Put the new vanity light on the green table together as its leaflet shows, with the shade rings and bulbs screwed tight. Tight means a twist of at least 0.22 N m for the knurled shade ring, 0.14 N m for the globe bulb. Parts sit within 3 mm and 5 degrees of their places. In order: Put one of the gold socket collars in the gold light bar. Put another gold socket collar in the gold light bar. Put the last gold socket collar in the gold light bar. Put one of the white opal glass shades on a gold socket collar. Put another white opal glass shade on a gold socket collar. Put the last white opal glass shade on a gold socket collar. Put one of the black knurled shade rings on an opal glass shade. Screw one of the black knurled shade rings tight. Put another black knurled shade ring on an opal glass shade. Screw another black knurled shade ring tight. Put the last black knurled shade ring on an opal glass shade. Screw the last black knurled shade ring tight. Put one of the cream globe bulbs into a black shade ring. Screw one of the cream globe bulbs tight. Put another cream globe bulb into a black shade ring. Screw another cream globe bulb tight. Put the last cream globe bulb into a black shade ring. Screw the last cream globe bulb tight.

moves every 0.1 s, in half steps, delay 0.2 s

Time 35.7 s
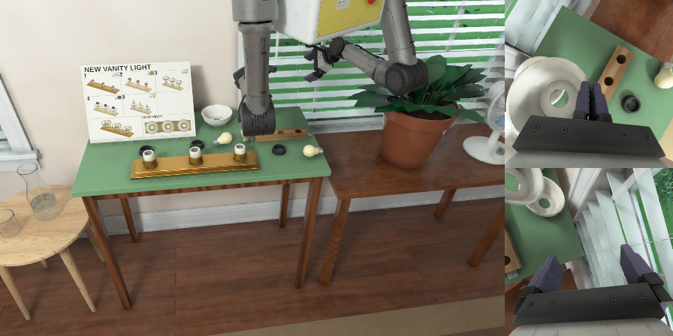C540 R561668618440567544504447585094e625631525 L514689578544581538556508417006e506647478

L385496434496450512500
L385496434501448512500
L384496432504448512500
L386494431505448511500e514480451
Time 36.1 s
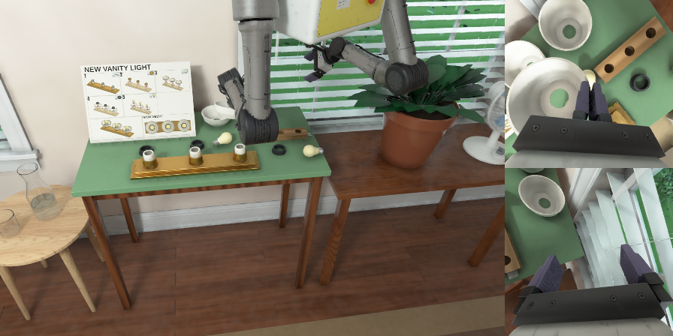C540 R561668618440567544504447585094e625631525 L491688565522586547581511442006e508643465

L384494432509450509500
L384492432511450509500
L384492432516450508500
L386492431519450506500e513488476
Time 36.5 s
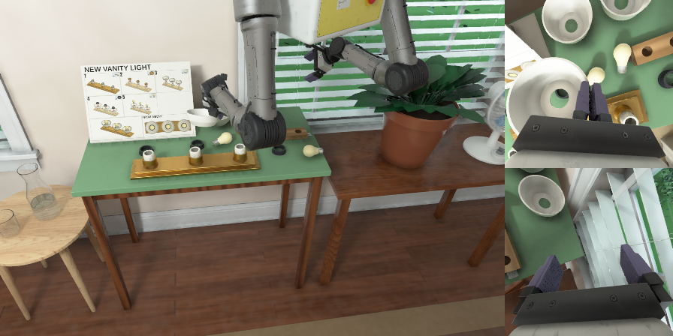C540 R561668618440567544504447585094e625631525 L467687551498584554595519475006e511639456

L386492431522452507500e503490480
L383490431523452506500e499492484
L388492432525454504500e493494490
L401506440525462504500e487498492
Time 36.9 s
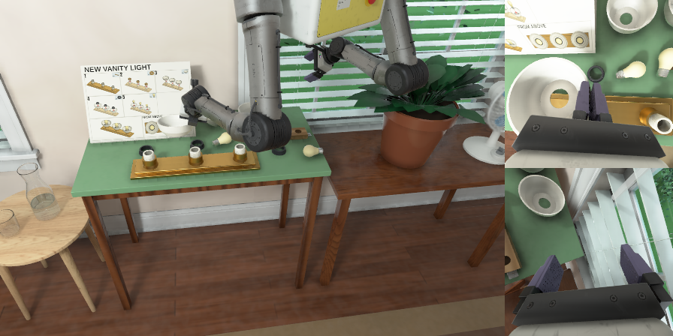C540 R561668618440567544504447585094e625631525 L444685538475575561597523512006e512637452

L421520450521470505500e482500495
L452534470512482504500
L479540488506492501500
L496530498
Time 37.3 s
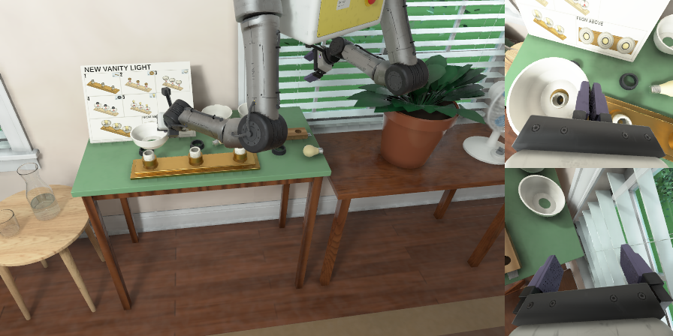C540 R561668618440567544504447585094e625631525 L425687526458564564590521539006e508636450

hold
hold
hold
L499504498498500504500
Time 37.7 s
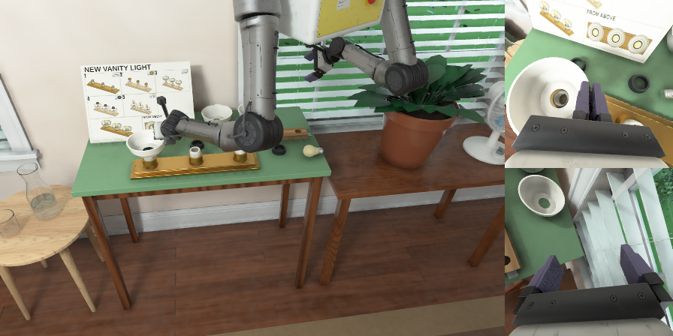C540 R561668618440567544504447585094e625631525 L424691526457564564589520540006e507637451

L499510498
L499512498
L498512501
L500518500
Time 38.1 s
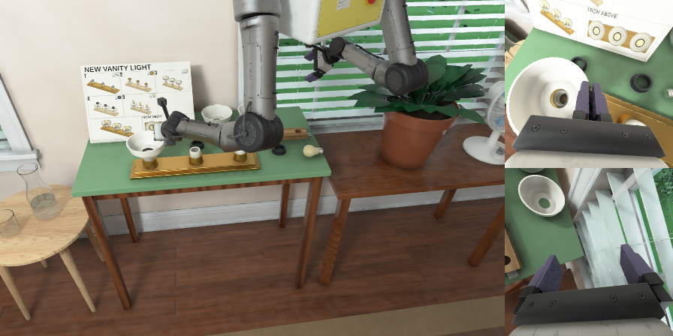C540 R561668618440567544504447585094e625631525 L424693526456563564589522540006e507637451

L500526500
L502526499
L499524498
hold
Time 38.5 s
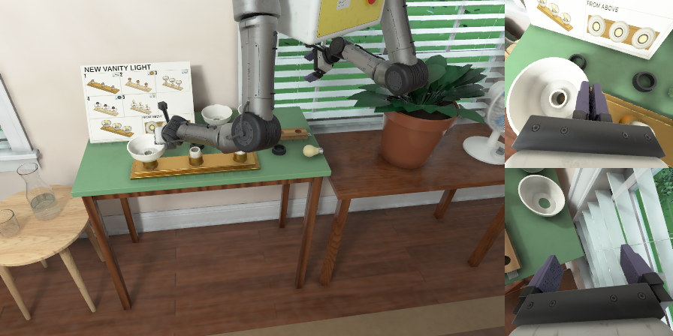C540 R561668618440567544504447585094e625631525 L424698526456563564589522540006e505637451

L500504500
hold
hold
L499500498500500500522
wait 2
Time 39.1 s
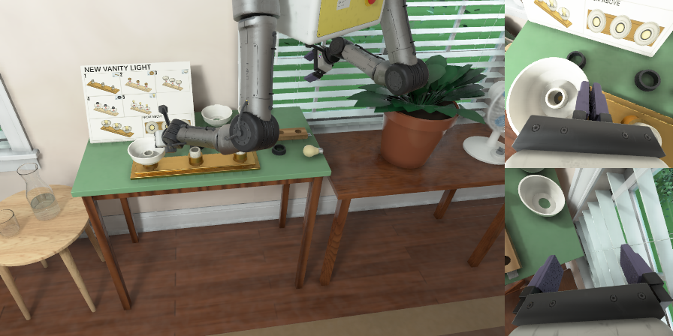C540 R561668618440567544504447585094e625631525 L424700526456563564589521540006e504637452

hold
hold
hold
hold
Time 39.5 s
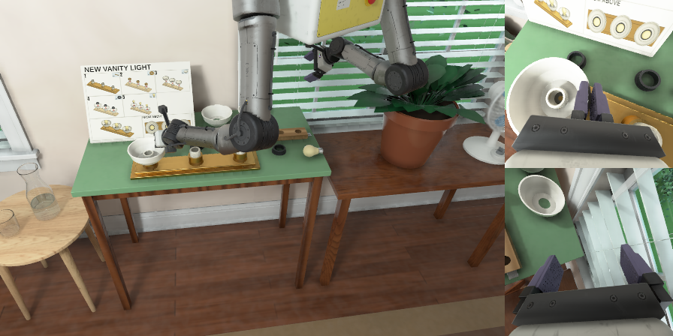C540 R561668618440567544504447585094e625631525 L423700525456563564589521540017e504637451

hold
L501496502
L505478497
L513460498500500500504
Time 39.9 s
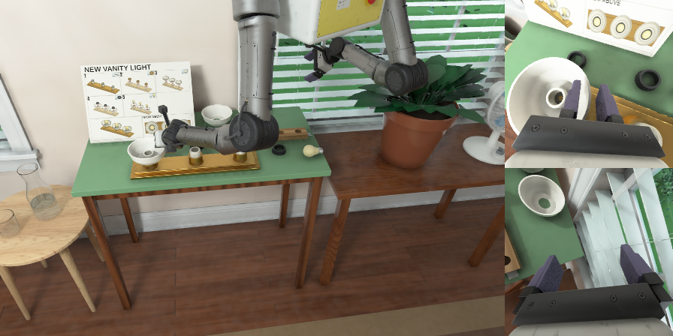C540 R561668618440567544504447585094e625631525 L424699525456563564589522540028e504637452

L536452524498506501500
L559456556497514500500e541504517
L575478586498520497500e535512532
L581500597498522497500e529518545
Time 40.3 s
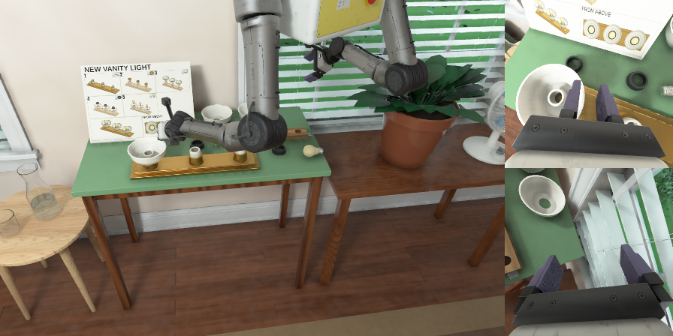C540 R561668618440567544504447585094e625631525 L431691530459564565591522536028e512637453

L583510608499522498500e526520555
L583510608500522500500e525518556
L584510605500522500500e521516558
L584510605499522498500e519516558
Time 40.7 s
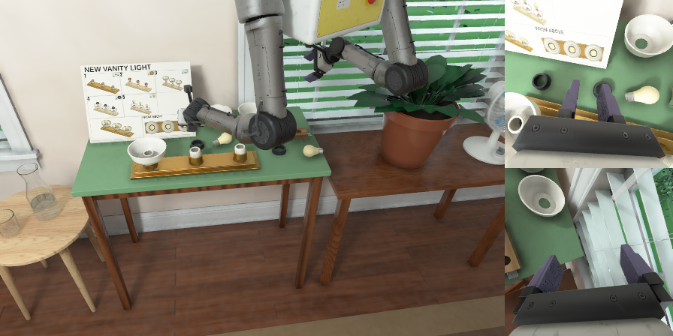C540 R561668618440567544504447585094e625631525 L448691552470565570595521521032e518641463

L585508607500524500500
L584510605502524499500
L584510605502522499500
L582510603503522500500
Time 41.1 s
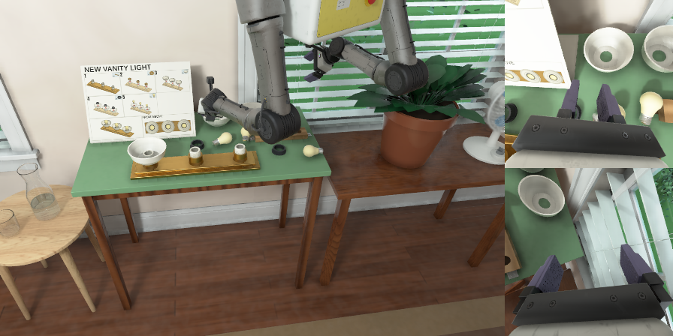C540 R561668618440567544504447585094e625631525 L466694573482565574598521505032e522644476

L577512600504520499500e500508559
L566518588504518499500
L541528562503512500500
L518534536
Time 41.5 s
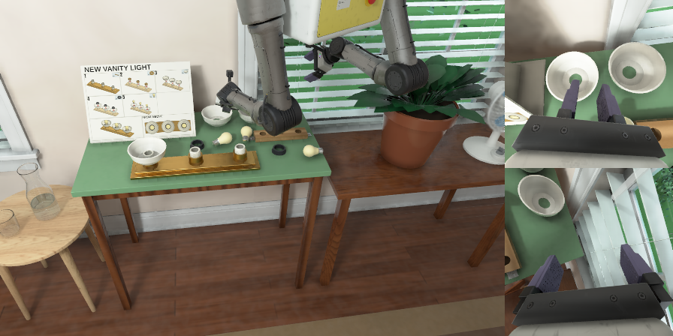C540 R561668618440567544504447585094e625631525 L482696594493564577597521492032e523646489

L503524515
hold
hold
hold
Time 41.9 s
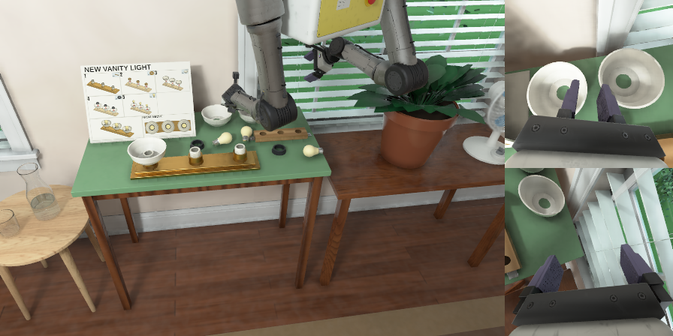C540 R561668618440567544504447585094e625631525 L484701599494563577597522489032e521646494

L497516510
L492530520500502497500
L491540521
L490542514
L492542506
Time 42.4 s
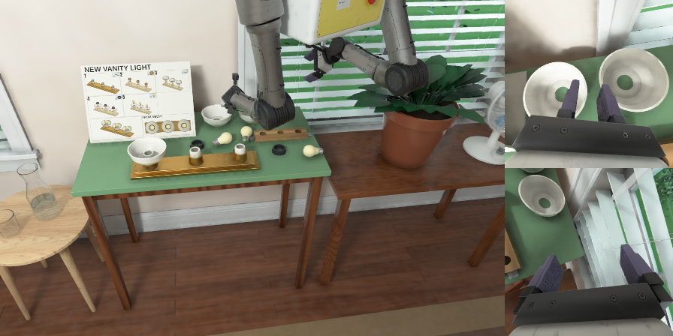C540 R561668618440567544504447585094e625631525 L483705602496563578597520489032e516647497

L491536501500500500468
L493520500
L499508498
hold
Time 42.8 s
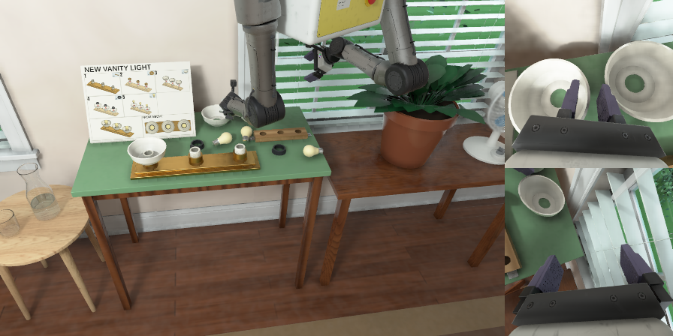C540 R561668618440567544504447585094e625631525 L481713603496563578597520489030e511648499

hold
hold
hold
hold
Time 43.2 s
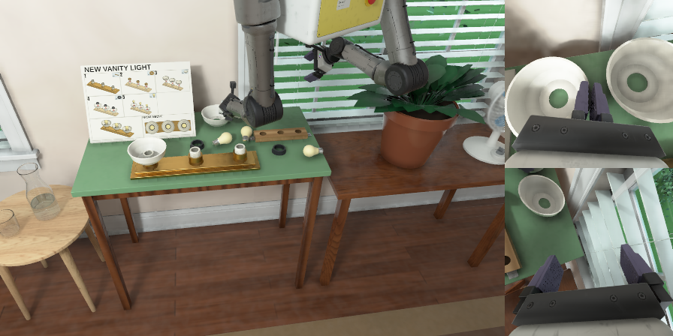C540 R561668618440567544504447585094e625631525 L481713603496563578597520489007e511648499

L500480500
L500456500
L501424502e537494486
L500402497e543492482
L493390483498496501500e550490477
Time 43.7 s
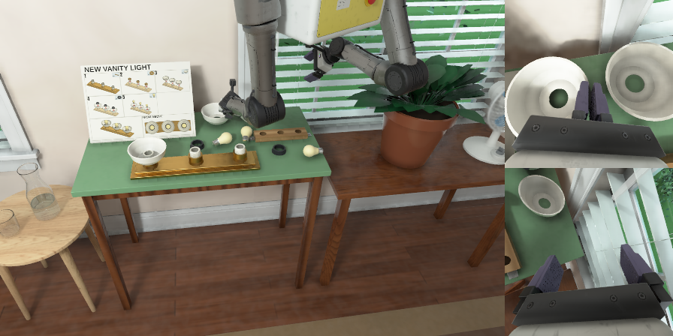C540 R561668618440567544504447585094e625631525 L482708603496563577597520488007e516647498

L490394461498492501500
L482418429498484501500
L478446403497478500500
L474476386497474500500
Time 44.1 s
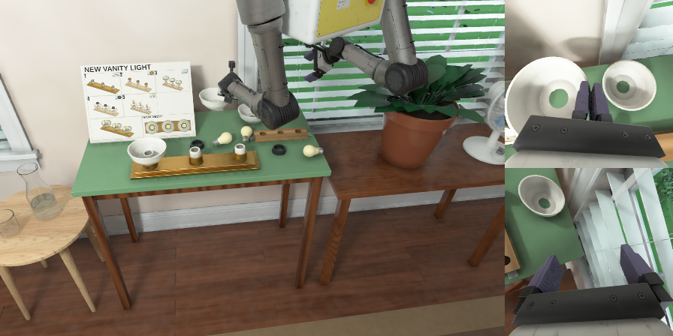C540 R561668618440567544504447585094e625631525 L480686597493564576598520492007e527645491

L472492380497474500500e541476420
L471500379500474500500
L471500376500474500500
L473500377501474502500
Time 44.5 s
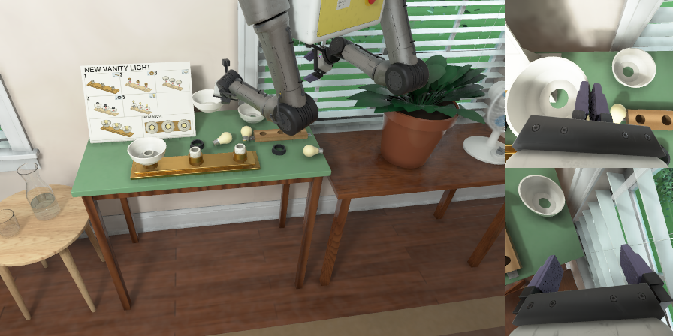C540 R561668618440567544504447585094e625631525 L475681574480566573598519510007e536640475

L472502380501474502500
L471502381502474503500
L474508386502474503500e516460432
L480526412502480503500e502472447
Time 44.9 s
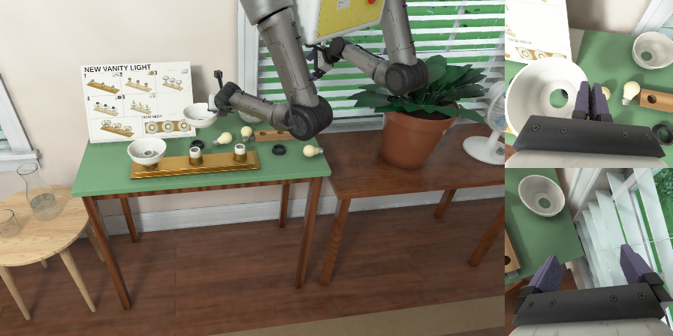C540 R561668618440567544504447585094e625631525 L468681548466565568594519528007e542632460

L486546442501488502500e489486466
L493552473501494502500e484500484
L500546490e484506494
L502526499e491506501
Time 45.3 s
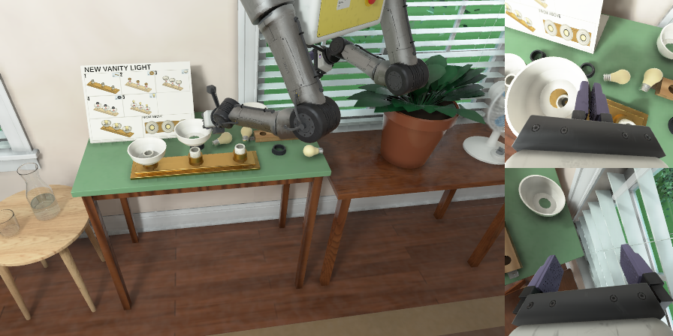C540 R561668618440567544504447585094e625631525 L464687532457563565590520540007e541628452

L500508500e497502502
Le501500502
hold
hold
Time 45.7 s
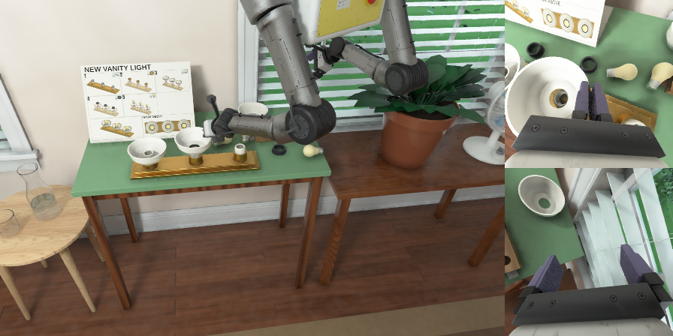C540 R561668618440567544504447585094e625631525 L464692531457563564589520540007e539629452

L500502500
L501506502498500501500
L501510502
L501512502
L500518500
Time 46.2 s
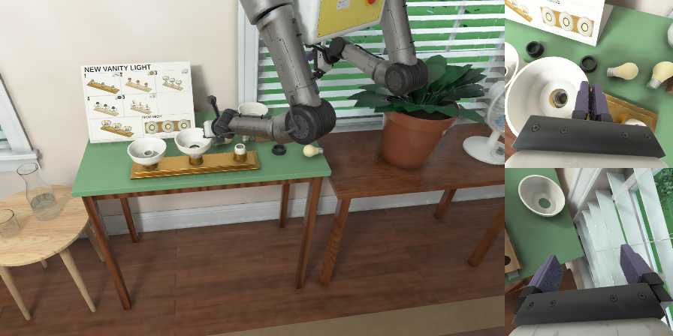C540 R561668618440567544504447585094e625631525 L465694532457564564589520540007e539629452

L499524498
L500526500
L500524500
L500514500
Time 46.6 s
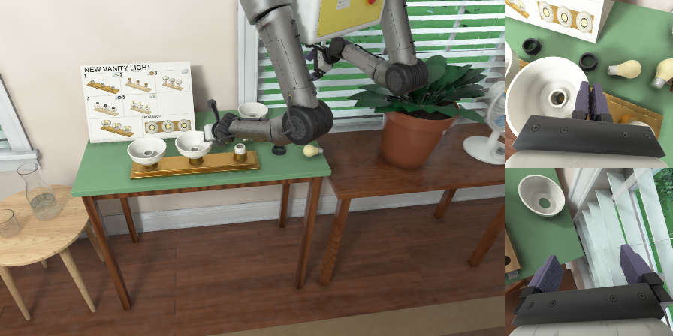C540 R561668618440567544504447585094e625631525 L465698532457563564589520540007e537630453

hold
hold
L500500500500500500521
hold
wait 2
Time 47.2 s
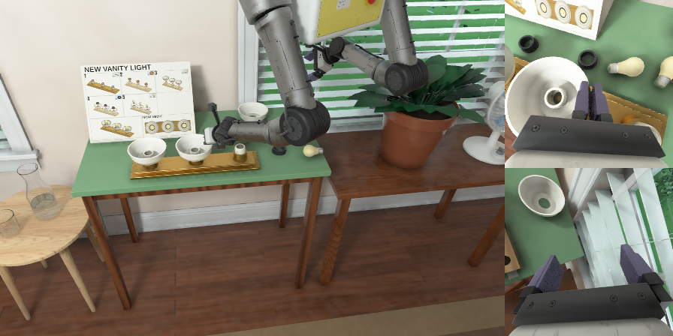C540 R561668618440567544504447585094e625631525 L465700532457563564589520540007e536631453

hold
hold
L499496498
L502478496
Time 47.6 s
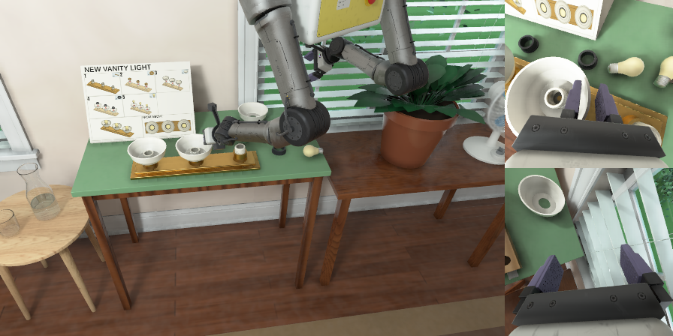C540 R561668618440567544504447585094e625631525 L465700532457563564589521540028e536631453

L510458500499500498504
L521452534499508491500e523496516
L527460576500516486500e506516537
L527480611500522483500e486536561
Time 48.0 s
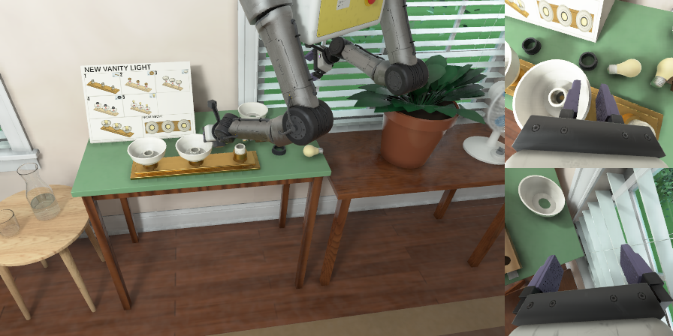C540 R561668618440567544504447585094e625631525 L466694532458564564590520539028e540629454

L529500629501524480500e474546577
L533510633499524478500e460548582
L530510633502524479500e452544585
L529510631502526479500e448540586
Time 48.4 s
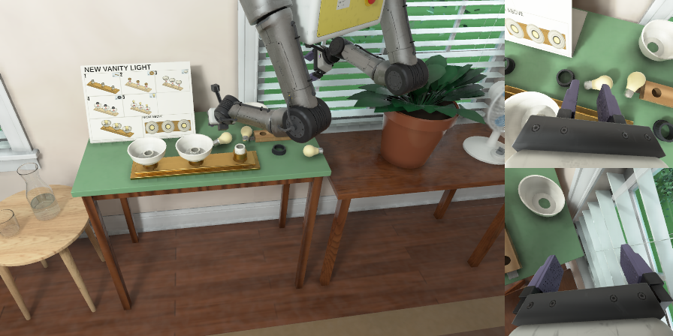C540 R561668618440567544504447585094e625631525 L472691555477569569597508525032e536638468

L530510633505526479500e443536589
L531508632506526481500e439530591
L532508629508526480500e439522594
L529512621508522480500e441514593
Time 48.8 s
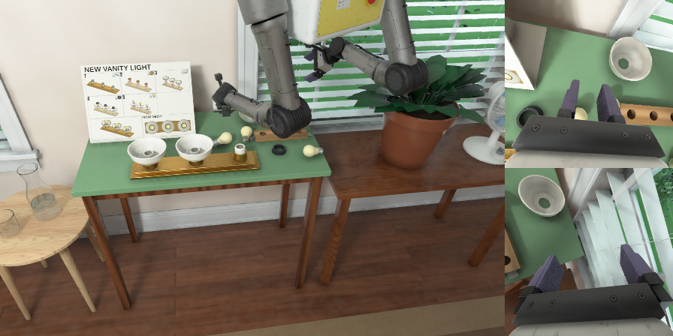C540 R561668618440567544504447585094e625631525 L479694583500569573599492507032e524645487

L525518609507518483500
L517528576505512489500
L510534542502506496500
L505524514
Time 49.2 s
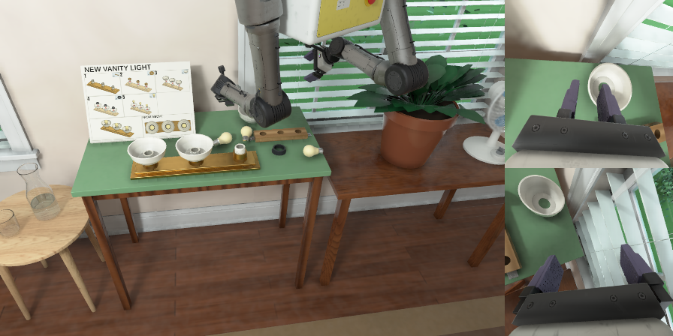C540 R561668618440567544504447585094e625631525 L485697607520564574598480491032e514647505

hold
hold
L499502498
hold
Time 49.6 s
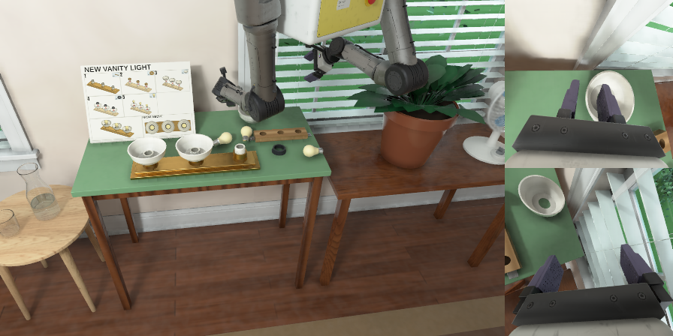C540 R561668618440567544504447585094e625631525 L486701611521563574597479490032e512647507

L501504502
L507514510
L515528518
L515540518502502499500
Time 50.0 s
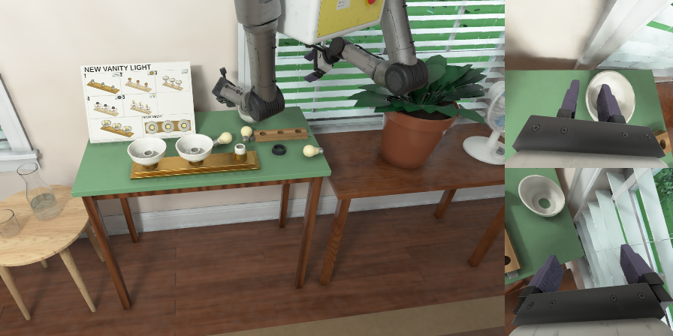C540 R561668618440567544504447585094e625631525 L486702611521563574597479490032e512647508

L514544512
L510544503
L510536500500500500468
L506522498
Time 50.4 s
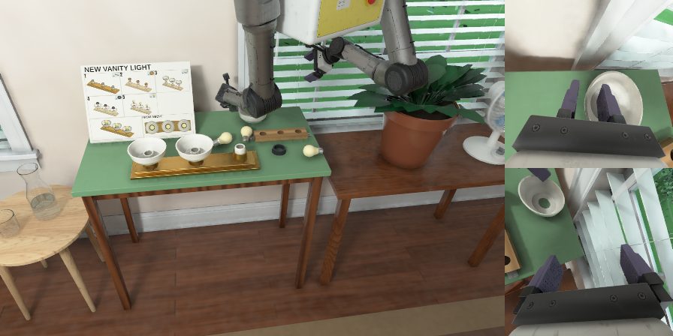C540 R561668618440567544504447585094e625631525 L489711614522563575597479489032e510646513

hold
hold
hold
hold
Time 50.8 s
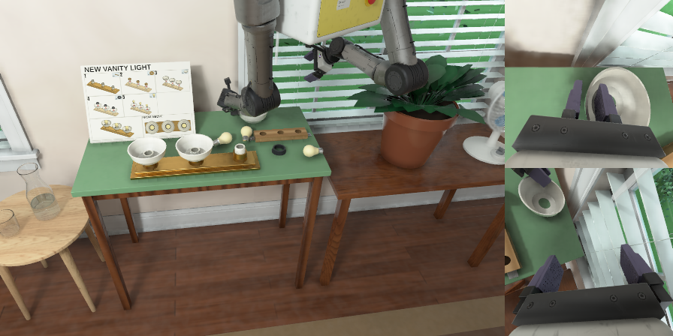C540 R561668618440567544504447585094e625631525 L490713614522563575597479489015e510646514

hold
hold
hold
hold
L500480500
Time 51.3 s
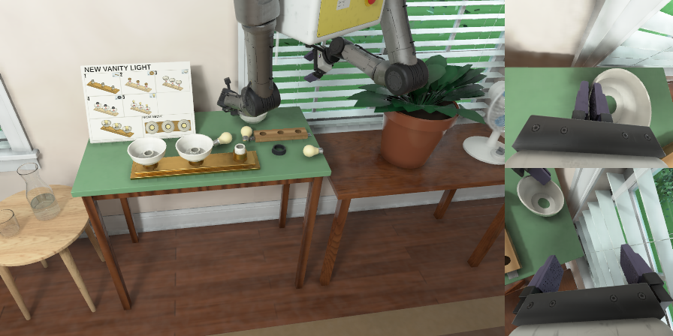C540 R561668618440567544504447585094e625631525 L490713614522563575597479489007e510646514

L499456496500498500500
L497432478498494501500
L496424452497488500500
L493440417494480499500e561496420
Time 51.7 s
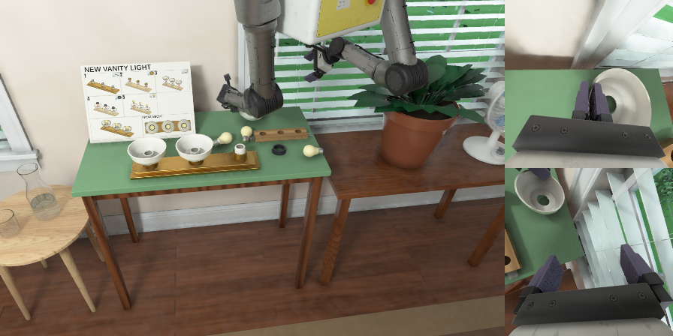C540 R561668618440567544504447585094e625631525 L489705612521563575597480490007e514646509

L489464390494474499500e566490410
L487478377494472499500e569484407
L486480375496470501500e561478406
L485480378497470500500e555472405
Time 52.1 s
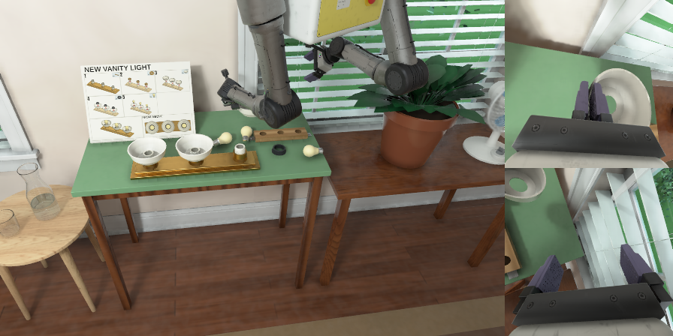C540 R561668618440567544504448585094e625631525 L487696591508566574598479508007e528645492

L484480377498470501500e554464410
L486480375500470500500e556460417
L487480377500470500500e554454420
L487480377503470500500
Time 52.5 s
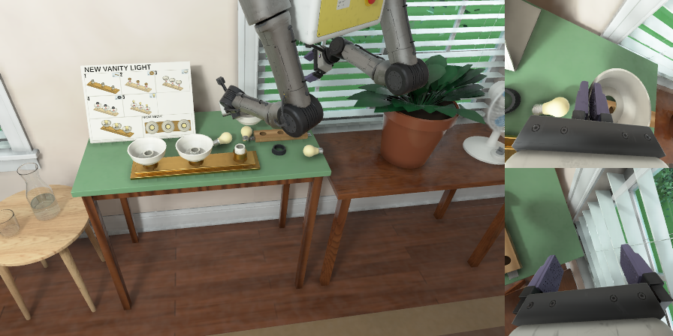C540 R561668618440567544504447585094e625631525 L484691566492568573594480529007e539637473

L485478378504470502500
L486480375506470501500
L487482380506472501500
L486496393506476501500
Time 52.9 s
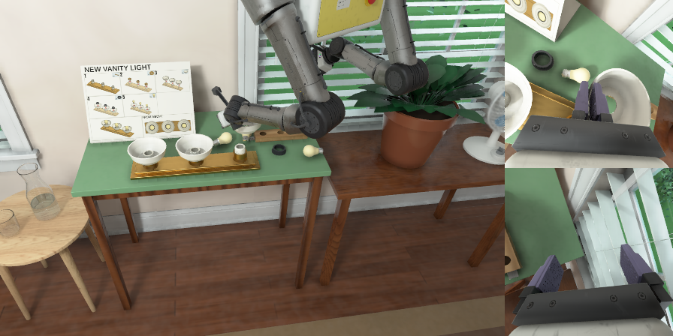C540 R561668618440567544504447585094e625631525 L481687540475566571585480548007e549626456

L488512413506480501500
L493530449504488502500e470482450
L499538478501494502500e468500471
L500526497e479506491
